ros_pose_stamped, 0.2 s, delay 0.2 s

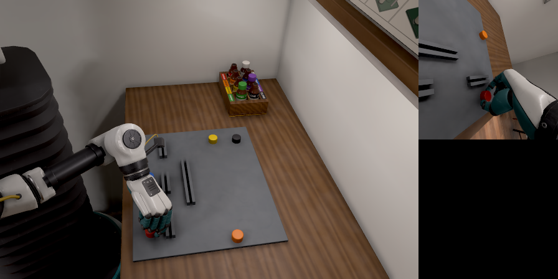R 215 -469 24, -31 -11 -95, 34 -94 0, 11, tips 15 29 124, 15 66 125, 7 44 71, -10 41 63, -21 39 57. Base. Camera 53 -921 735, 43 60 -67, 83 -56 3
pose: {position: {x: 0.2154, y: -0.4693, z: 0.0238}, orientation: {x: 0.971, y: 0.172, z: -0.162, w: 0.027}}
gripper: {position: 0.0112}
thumb: {thumb_x: 0.0153, thumb_y: 0.0289, thumb_z: 0.1244}
index: {index_x: 0.0154, index_y: 0.0663, index_z: 0.1251}
middle: {middle_x: 0.0067, middle_y: 0.0438, middle_z: 0.0714}
ring: {ring_x: -0.0096, ring_y: 0.0406, ring_z: 0.0633}
little: {little_x: -0.0212, little_y: 0.0391, little_z: 0.0572}
base: {forward: 0.0000, left: 0.0000, turn_left: 0.000}

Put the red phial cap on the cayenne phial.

pose: {position: {x: 0.2294, y: -0.4615, z: 0.0494}, orientation: {x: 0.966, y: 0.203, z: -0.160, w: 0.031}}
gripper: {position: 0.0000}
thumb: {thumb_x: 0.0163, thumb_y: 0.0429, thumb_z: 0.1204}
index: {index_x: 0.0174, index_y: 0.0513, index_z: 0.1211}
middle: {middle_x: 0.0067, middle_y: 0.0438, middle_z: 0.0668}
ring: {ring_x: -0.0096, ring_y: 0.0406, ring_z: 0.0587}
little: {little_x: -0.0207, little_y: 0.0394, little_z: 0.0537}
base: {forward: 0.0000, left: 0.0000, turn_left: -0.001}
